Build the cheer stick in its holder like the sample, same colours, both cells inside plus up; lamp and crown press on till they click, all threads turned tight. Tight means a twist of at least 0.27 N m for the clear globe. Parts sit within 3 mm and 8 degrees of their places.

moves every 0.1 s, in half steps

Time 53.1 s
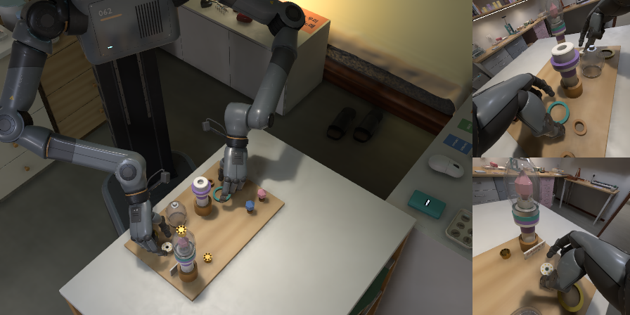C549 R447807436545589495476507403024t517518623i526574625m506544575r487540567e347752494 L484809482474596497484499599042t517494624i527414625m506456575r487460567e535736584

L500508500
L500506500
hold
hold
hold
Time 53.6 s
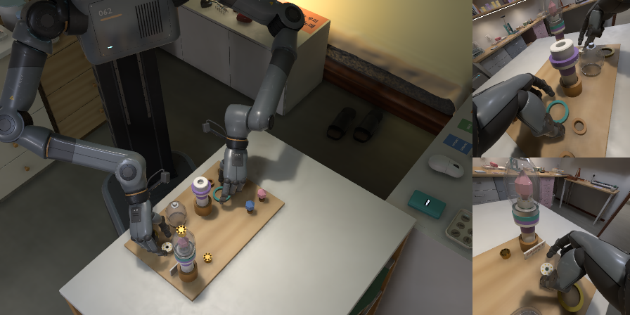C549 R447807436545589495476507403024t517518623i526574625m506544575r487540567e347752494 L484810482474596498485498599042t517494624i527414625m506456575r487460567e534737583

L500510500502500501500t500498500i500502500
L500518500t500499500r500500499
L500518500t500501500i500500499r500500499
L500514500t500501500i500500499
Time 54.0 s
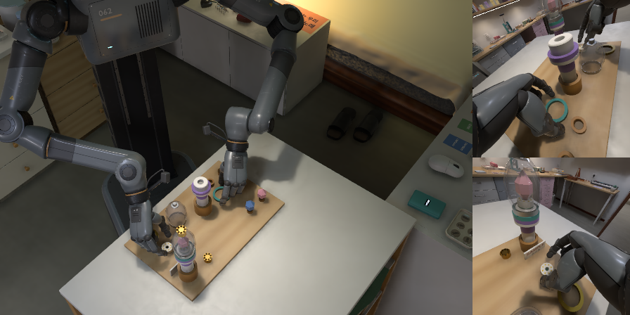C549 R447808436545589495476507403024t517518623i526574625m506544575r487540567e347752494 L484813482473596498485497599041t517493624i527416625m506456575r487460566e534738583

Lt500498500i500502500m500500498r500500499
L499504502i500501500m500500501r500500501
Lt501498500i500504500m500500499r500499500
Lm500500498r500500498
Li500504500m500500497r500500497
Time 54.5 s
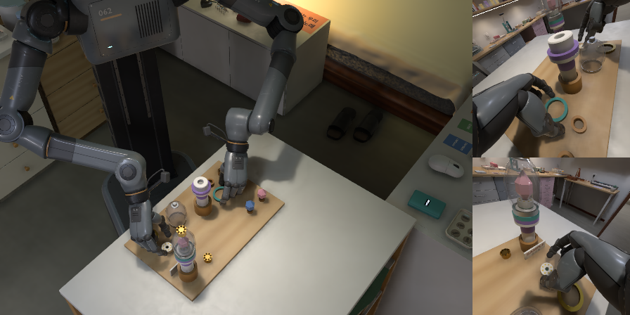C549 R447807436545589495476507403024t517518623i526574625m506544575r487540567e347752494 L484813482473596499485497599039t517493624i527419625m506456573r487459566e534738582

Lt500497500i500503500m500500497r500500497
Li500503500m500500498
Lt500496500m500500498r500499498
hold
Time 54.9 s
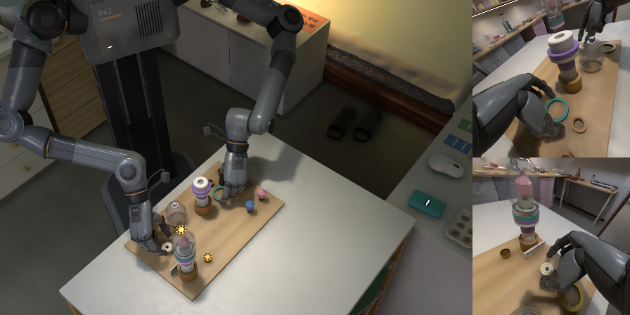C549 R447807436545589495476507403024t517518623i526574625m506544575r487540567e347752494 L484813482473596499485497599038t517493624i526421625m506456570r487459562e534738582

Lt500496500i500502500
Lt500496500i500503500
Lt500496500
Lt500496500
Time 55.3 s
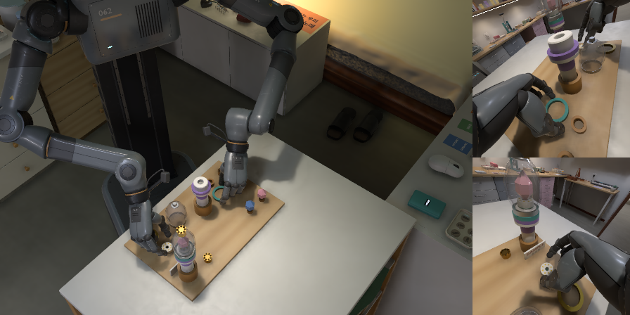C549 R447807436545589495476507403024t517518623i526574625m506544575r487540567e347752494 L484813482473596499485497599036t517492624i526422625m506456570r487459562e534738582

Lt500495500i500503500
hold
Lt500495500i500503500
Lt500494500i500503500m500500499
L500502500i500504500r500500499
Lt500494500
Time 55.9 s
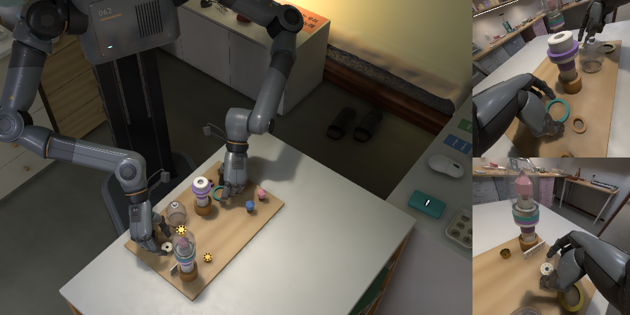C549 R447807436545589495476507403024t517518623i526574625m506544575r487540567e347752494 L484813482473596499485497599033t517490624i526424625m506456569r487459561e534738583

Li500505499
Lt500494500
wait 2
L500500500
L500494500
L501486503
L503474503500498500500
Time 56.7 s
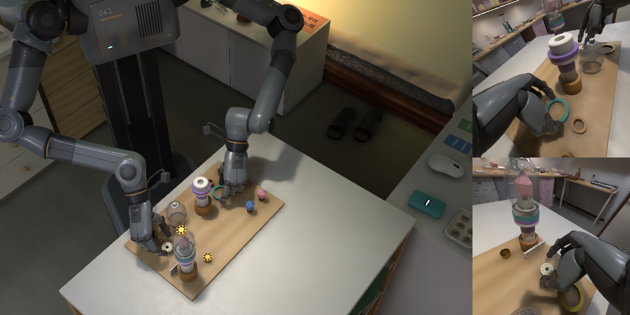C549 R447808436545589495476507403024t517518623i526574625m506544575r487540567e347752494 L484812482473596499485497599032t517489624i526425625m506456569r487459561e534737583

L505460504500492500500t501495500i500503500
L506444507498486499500t500496499i500503500m500500499
L510420513498478499500t500499500i500499501m500500506r500501506
L508438512500482500500t500496500i500503501
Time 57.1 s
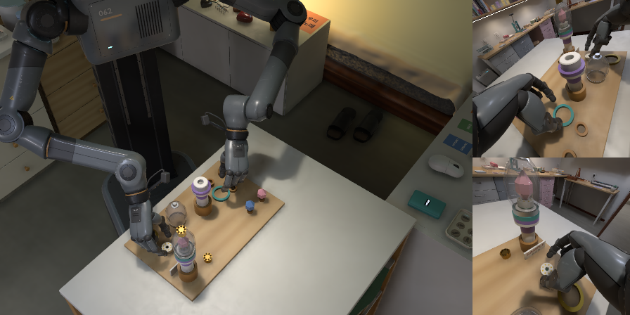C549 R447808436545589495476507403024t517518623i526574625m506544575r487540567e347752494 L485803483474596496477498597022t517482623i526430624m506456568r487459561e537733586

L502474505500492500500t500496500i500503500
Lt500495500i500505500
Lt500495500i500506500
L500500500
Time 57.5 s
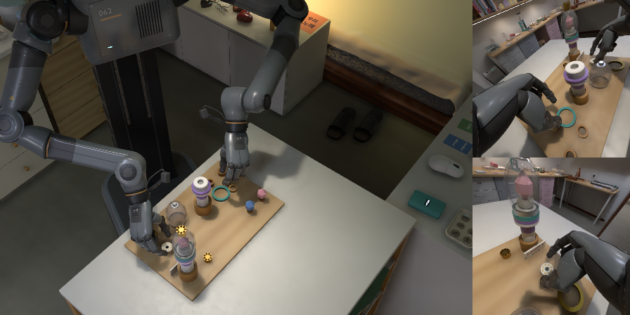C549 R447807436545589495476507403024t517518623i526574625m506544575r487540567e347752494 L486797484474596494471498596017t517478623i525433625m506456574r487460567e537732587

Lt500496500i500505500
Lt499496500i499506500
Lt499496500i499506500
Lt500496500i500506500
